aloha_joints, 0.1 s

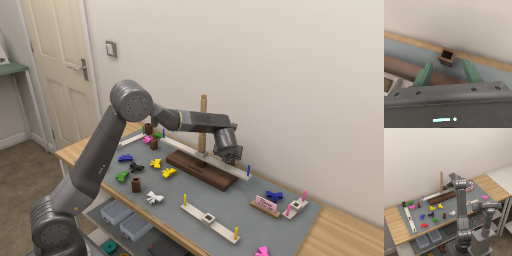R joints 22 45 62 42 46 -66, 732 -202 93, 64 26 -72, 37 -93 -1, 63. Torso joints 336. Base. Camera -160 -703 773, 69 55 -48, 63 -78 2
[0.376, 0.793, 1.087, 0.733, 0.801, -1.157, 0.57, 0.336, 0.000, 0.000, 0.000]

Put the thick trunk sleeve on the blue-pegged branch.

[0.371, 0.801, 1.082, 0.734, 0.796, -1.159, 0.57, 0.336, 0.000, 0.000, 0.000]
